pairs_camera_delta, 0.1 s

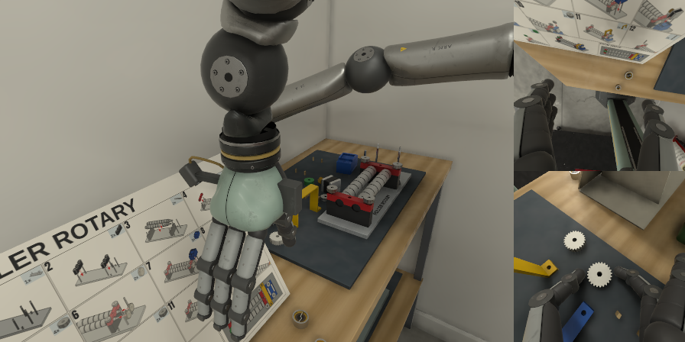R 4 125 780, 7 96 -29, -100 5 -6, 43, tips 0 -31 145, 23 103 129, 0 30 147, -23 102 130. L 3 121 372, 6 90 43, 55 -39 74, 126, tips 0 76 145, 23 -74 147, 0 -74 147, -23 -74 147. Base. Camera 473, -6 -90 -43

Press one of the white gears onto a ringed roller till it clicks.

R: position x=+0 y=+2 z=+2 rotation rx=+0.1 ry=+0.0 rz=+0.1 grip=-19 thumb thumb_x=+0 thumb_y=+4 thumb_z=+0 index index_x=+0 index_y=+0 index_z=+0 middle middle_x=+0 middle_y=-4 middle_z=+0 ring ring_x=+0 ring_y=+0 ring_z=+0 | L: position x=+0 y=+0 z=+1 rotation rx=-0.1 ry=+0.0 rz=+0.0 | base forward=+0 left=+0 turn_left=+0.0
